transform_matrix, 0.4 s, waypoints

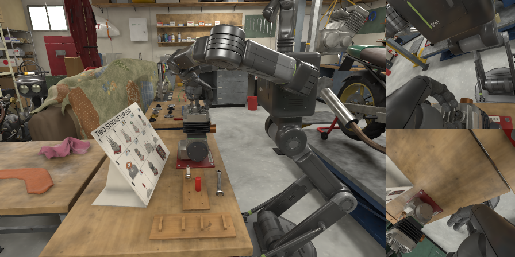R 411 -304 264, -26 97 0, 2 1 -100, 66, tips 15 6 124, 24 87 125, 6 88 126, -10 40 66, -21 39 59. L 351 64 258, 0 0 -100, 81 58 0, 22, tips 15 -28 124, 24 -65 126, 6 -65 125, -10 -40 66, -21 -39 60. Base. Camera 364 1035 499, 3 -94 -33, -100 -3 -2
right matrix: 0.965 0.019 -0.261 0.411 0.261 0.006 0.965 -0.304 0.020 -1.000 0.001 0.264; gripper: 0.066; thumb: 0.015 0.006 0.124; index: 0.024 0.087 0.125; middle: 0.006 0.088 0.126; ring: -0.010 0.040 0.066; little: -0.021 0.039 0.059
left matrix: -0.584 0.812 -0.002 0.351 0.812 0.584 0.000 0.064 0.001 -0.002 -1.000 0.258; gripper: 0.022; thumb: 0.015 -0.028 0.124; index: 0.024 -0.065 0.126; middle: 0.006 -0.065 0.125; ring: -0.010 -0.040 0.066; little: -0.021 -0.039 0.060
base: 0.000 0.000 0.000

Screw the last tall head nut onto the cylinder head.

right matrix: 0.966 0.012 -0.259 0.412 0.259 0.010 0.966 -0.304 0.014 -1.000 0.006 0.264; gripper: 0.067; thumb: 0.014 0.006 0.125; middle: 0.006 0.088 0.125; ring: -0.010 0.040 0.065
left matrix: -0.584 0.812 -0.002 0.351 0.812 0.584 0.000 0.065 0.001 -0.002 -1.000 0.251; gripper: 0.021; thumb: 0.015 -0.029 0.125; index: 0.023 -0.066 0.126; middle: 0.007 -0.065 0.126; ring: -0.010 -0.040 0.067; little: -0.020 -0.039 0.059
